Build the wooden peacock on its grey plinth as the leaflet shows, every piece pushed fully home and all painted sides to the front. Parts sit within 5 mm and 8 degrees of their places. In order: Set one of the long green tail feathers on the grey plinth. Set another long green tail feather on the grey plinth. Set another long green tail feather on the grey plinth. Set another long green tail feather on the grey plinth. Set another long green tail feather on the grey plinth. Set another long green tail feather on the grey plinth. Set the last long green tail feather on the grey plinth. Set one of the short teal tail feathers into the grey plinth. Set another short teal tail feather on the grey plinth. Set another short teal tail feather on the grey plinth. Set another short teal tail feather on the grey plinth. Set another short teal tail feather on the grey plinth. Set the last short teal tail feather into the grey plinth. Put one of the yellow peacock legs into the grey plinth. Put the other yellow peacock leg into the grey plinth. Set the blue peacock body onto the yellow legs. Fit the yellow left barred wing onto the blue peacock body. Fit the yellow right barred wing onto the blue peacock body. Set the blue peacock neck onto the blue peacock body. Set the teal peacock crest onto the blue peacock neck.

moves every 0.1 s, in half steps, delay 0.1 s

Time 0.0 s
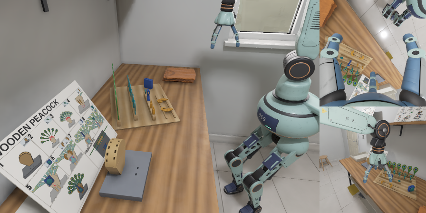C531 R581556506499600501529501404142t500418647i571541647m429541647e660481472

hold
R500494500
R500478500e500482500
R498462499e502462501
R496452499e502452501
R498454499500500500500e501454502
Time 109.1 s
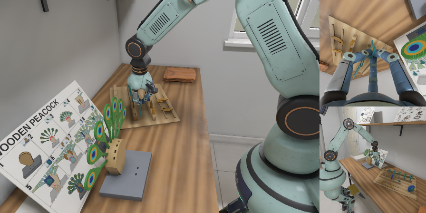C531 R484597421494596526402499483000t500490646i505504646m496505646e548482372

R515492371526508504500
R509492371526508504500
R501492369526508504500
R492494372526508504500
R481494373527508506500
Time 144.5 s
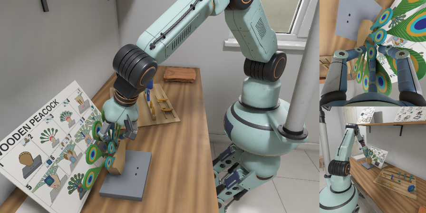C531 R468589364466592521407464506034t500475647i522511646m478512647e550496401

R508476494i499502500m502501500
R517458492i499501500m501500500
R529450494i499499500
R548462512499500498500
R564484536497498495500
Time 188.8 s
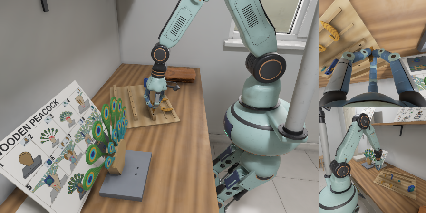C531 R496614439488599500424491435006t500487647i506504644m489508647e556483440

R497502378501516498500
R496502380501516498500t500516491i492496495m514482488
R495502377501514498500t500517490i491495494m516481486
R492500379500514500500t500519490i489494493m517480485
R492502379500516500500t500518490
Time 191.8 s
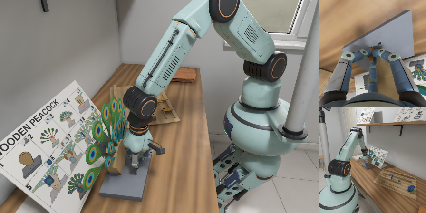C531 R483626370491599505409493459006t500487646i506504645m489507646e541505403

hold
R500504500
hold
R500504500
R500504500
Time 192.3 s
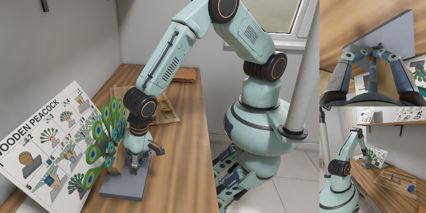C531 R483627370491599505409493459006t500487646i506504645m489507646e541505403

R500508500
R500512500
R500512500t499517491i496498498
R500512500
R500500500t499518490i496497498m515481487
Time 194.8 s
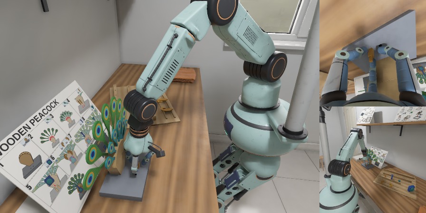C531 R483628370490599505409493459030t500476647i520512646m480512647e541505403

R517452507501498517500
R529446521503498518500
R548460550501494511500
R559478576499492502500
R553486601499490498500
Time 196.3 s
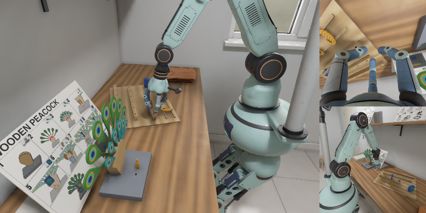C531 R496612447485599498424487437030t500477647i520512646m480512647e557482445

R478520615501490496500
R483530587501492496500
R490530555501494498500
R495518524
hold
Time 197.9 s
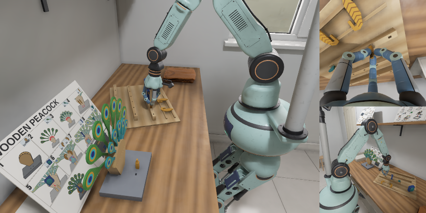C531 R492624470488599498429490431010t500486647i510506646m489508646e547491455

R500516500500498500500t500510497i494497497m507493497
Rt500510496i494496496m509491494
R498502499t500510496i495497497m510490494
Rt500510495i494496497m511488493
Rt500511494i493496496m512488492
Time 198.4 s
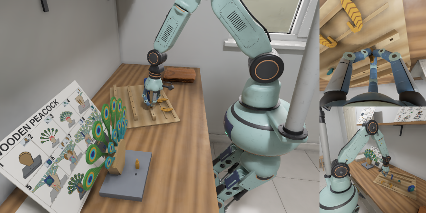C531 R492626470488599498429490430007t500488647i507504644m489509647e546493455

Rt500512494m512487491
Rt500513493i492496495m513486490
Rt500514493i491495494m514485489
Ri490495494m515484489
Rt500515492i490494493m515484488
R498498499i489494493m516483488
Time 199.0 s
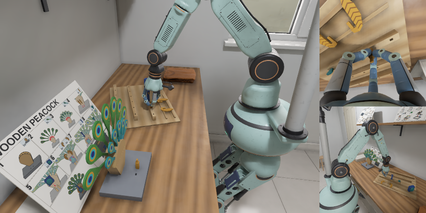C531 R492626470488599498429490430006t500488647i506504644m490508647e546493455

R498486499m515483488
R499468498t500516492i490495494
R501446490500502500500
R502436473
R506450439500506500500
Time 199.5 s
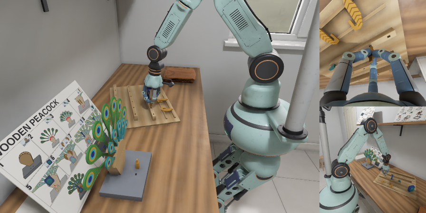C531 R492618468488599498429490431006t500488647i506503644m489508647e552487452

R506470408500510500500t500515492i491496495m514482488
R503482384502512499500
R502488373501512498500i492497495
R501492371501512498500
R500494373501512498500i493497496m513483489
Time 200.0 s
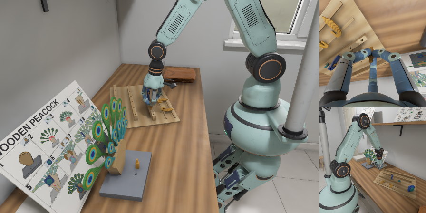C531 R493611440488599501422491438006t500488647i506503644m489508647e556482438

R499494370501512498500
R498494368501514498500
R497494370498514499500
R497494370498512499500
R497494370501512498500i494498497m513482489
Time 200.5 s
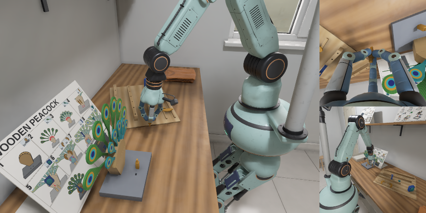C531 R493609405489599503415492448006t500488647i506504644m489508647e555485423

R494496373501514498500
R486504373500514500500
R473518379498512499500
R458546402498510499500i495498497
R450570429500506500500
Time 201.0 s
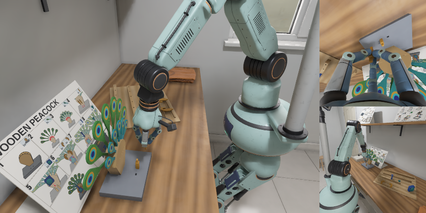C531 R489611371491599505409494458006t500488647i506504644m489508647e547497406

R462566459500504500500
R480548484
R494526498
hold
hold
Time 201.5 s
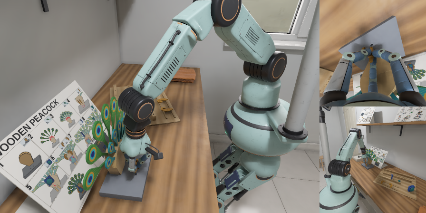C531 R482623363492599506408495461006t500488647i506504644m489508647e541507400

hold
hold
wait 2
R501502498499500502500i496498498
R505504497501498504500
R507506496501496504500
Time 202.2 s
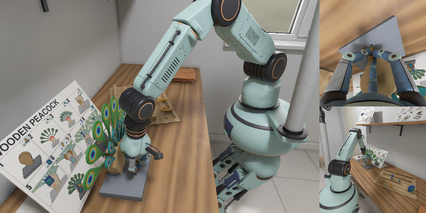C531 R482624363490599506408493460006t500488647i506504644m489508647e542506400

R507508498501496502500
R502508501
R498506501
R496504501
R498504501
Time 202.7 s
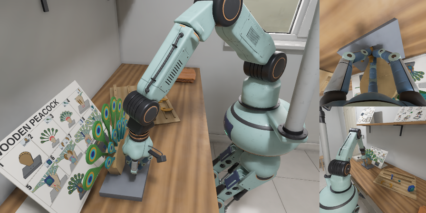C531 R483625363488599506409492458006t500488647i506504644m489508647e542507399

R498504499i497499499
hold
R500504500
hold
R499504502
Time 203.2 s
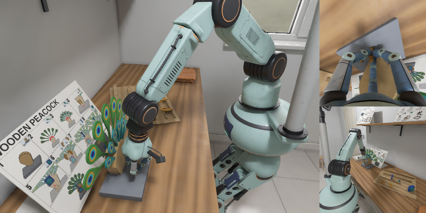C531 R483626363489599506409492458006t500488647i506504645m489508647e541507399

Rm512483489
R500504500
R500506500t500514492i498499499m512484490
R500508500
R500510500t500515492i497499499m513483490
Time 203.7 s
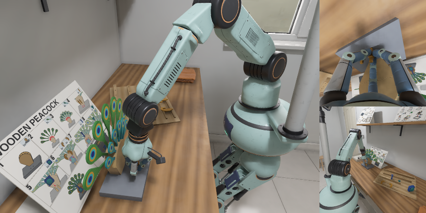C531 R483627363489599506409492458006t500488647i506504645m489508647e541508399

R500512500t500516491i496498497m514482488
R500512500t500517491i494497497m515481487
R500508500
R500500500t499518490i493496496m517480486
hold
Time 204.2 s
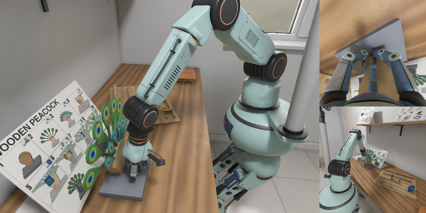C531 R483629363488599506409492458006t500488647i506504644m489508647e540509398

Ri494496496
R500500500
hold
hold
Rt500510495i497498498m511490493
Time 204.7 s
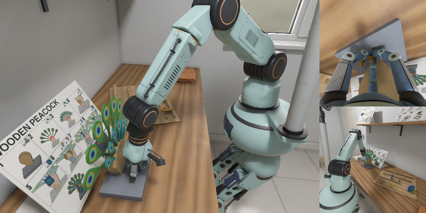C531 R483629363489599506409492458006t500488647i506504644m489508647e540509398

Rt500501500i499500500m501499500
Rt500498500i502501500m498501500
Rt500496500i503502500m496501500
Rt500491499i510505500m492503499
Rt500479499i521512502m481509499
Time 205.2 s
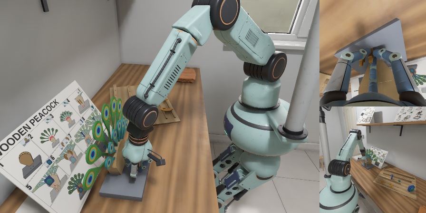C531 R483629363489599506409492458015t500483647i509506644m485510647e540509398

Rt500477500i524513502m480511500
Rm485508500
Rt500493500i510506500m491505500
Rm493504500
Rm493505499
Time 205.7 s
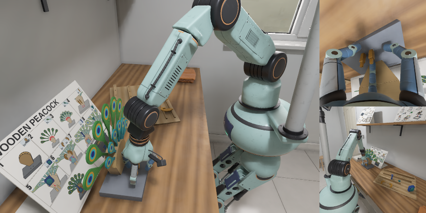C531 R483629363488599507409492458059t500461647i533519646m469517647e541509398

hold
Ri501500500m493506499
R493498502500498500500m493506500
R493492502499498502500m493506500
R498478501500500506500m493506500
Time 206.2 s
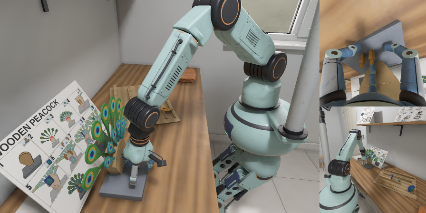C531 R483629363487599507410491458062t500461647i534520646m466518646e541508398

R504460501500500513500
R511442505501498517500
R526430516502496515500
R548430535502496507500m503498500
R562432550502494501500m505497500
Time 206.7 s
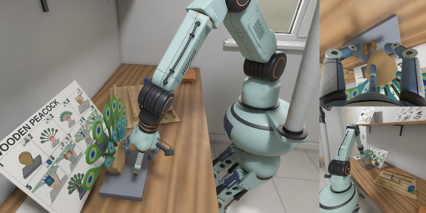C531 R489614367475597507412481457067t500461647i534520646m461523646e552494404

R569434562501494498500m505496500
R555448581501492496500
R524476603500490494500
R500498621500490492500
R490504624500490492500
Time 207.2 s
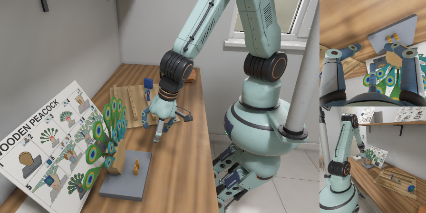C531 R499604392478597505415483449063t500461647i534519646m466520646e563480421

R490504624502490494500
R492502625502490494500
R491504627502490494500
R490504626502490494500
R488504626502488494500
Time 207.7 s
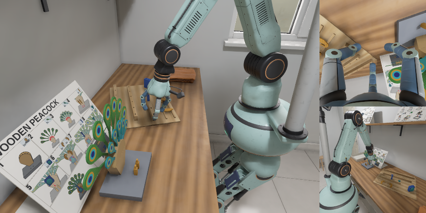C531 R497605426483598503420488441063t500461647i534519646m466520646e563478434

R488504626502488494500
R489506628502490494500
R489506628502490494500
R489506628502488494500
R488506624502488494500
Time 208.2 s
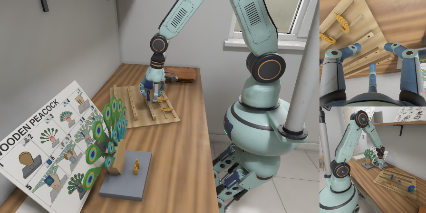C531 R494606460488599501426492433063t500461647i534519646m466520646e559481447

R486506623501490496500
R487508628501490496500
R488508626502488494500
R488508626502488494500
R486508625502490494500
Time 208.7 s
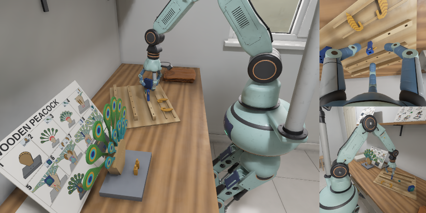C531 R491608494493600500434495425063t500461647i534519646m466520646e552489462

R486508625502490494500
R484510625501490496500
R484510625501488496500
R482520622502488494500
R480538615501490496500
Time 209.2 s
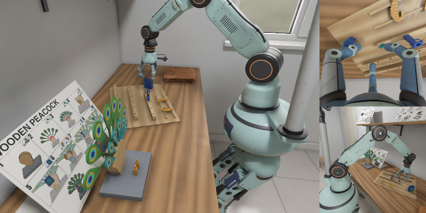C531 R487611528498600499442498419063t500461647i534519646m466520646e545505481

R480548601501492496500
R485540571502494499500
R491524539
R495508515502500501500
hold
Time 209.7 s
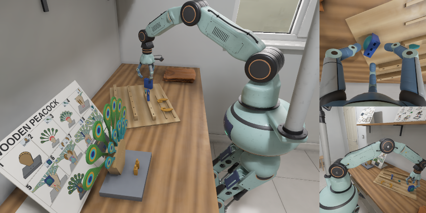C531 R483619545500600500445500416063t500461647i534519646m466520646e541521492

hold
hold
hold
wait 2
R500510500
R502520501500498500500
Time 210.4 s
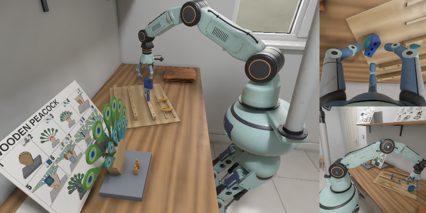C531 R483619545500600500445500416063t500461647i534519646m466520646e541521492

R502534499
R502542501
R502538501
R502526501
R502512501
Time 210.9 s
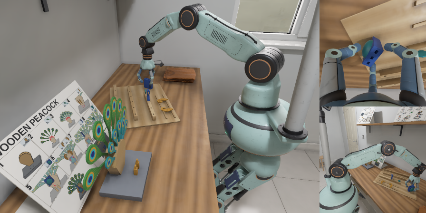C531 R484628545500600500446500416063t500461647i534519646m466520646e540526493

hold
hold
hold
Rt500512500i490494500m510494500
hold
Rt500511500i490495500m510495500
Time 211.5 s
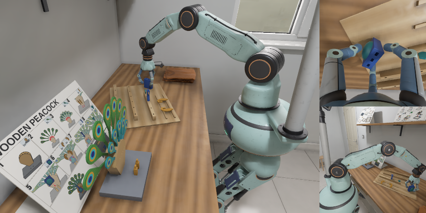C531 R484629545500600500446500416050t500467647i528517647m471517647e540526493

Rt500505498i495497498m505496498
Rt500513494i487491493m514490493
Rt500521490i479484488m522484488
Ri479485489m521486489
Rt500525490i484485492m516485492
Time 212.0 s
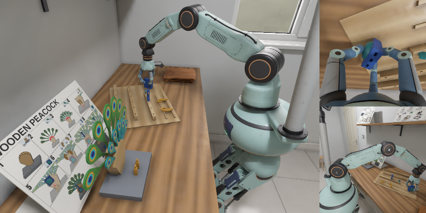C531 R484629545500600500446500416032t500468646i514515642m486515642e540526493

Rt500524491i487486492m512486492
hold
hold
hold
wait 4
R500490500
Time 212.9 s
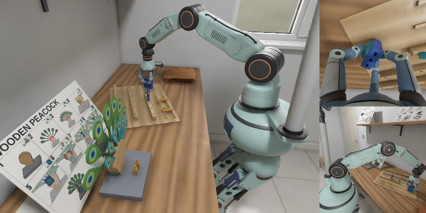C531 R484629545500600500446500416028t500468646i509515641m490514641e540526493

R500478500
R500460500
R501446496
R506444481500502500500
R514448460501506498500i493486494m508486494
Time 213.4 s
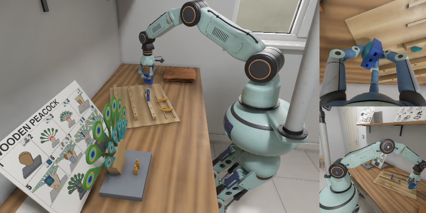C531 R485618543500600500445500416028t500468646i509515641m490514641e542518490

R526452428501512498500
R533456403501518498500
R535458389501520498500
R531462382499520498500
R528464379499520498500
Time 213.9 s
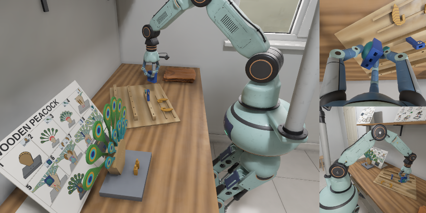C531 R493606518500600501433501426028t500468646i509514641m490514641e550496474

R526466376499522498500
R523468375499522498500
R519472374499522498500
R515474373499524498500i494486494m506486494
R512476370499524498500
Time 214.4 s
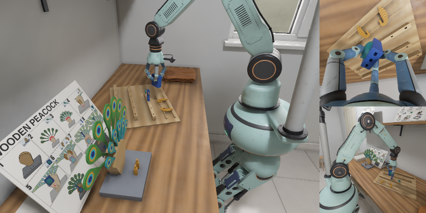C531 R499598484502600501419502441028t500468646i509514641m490514641e559482455

R509480373499522498500
R505484372499522498500
R501486371499524498500
R496490372499524498500
R493494369500524500500
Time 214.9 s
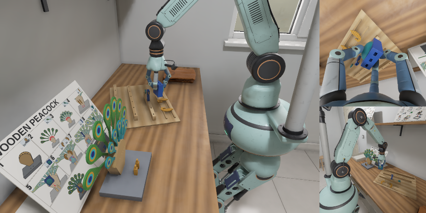C531 R500594449503600501408503460028t500468646i509514641m490514641e565477442

R488496371500524500500
R484500372499524498500
R480504371499524498500
R476508372498524499500
R473510373498524499500
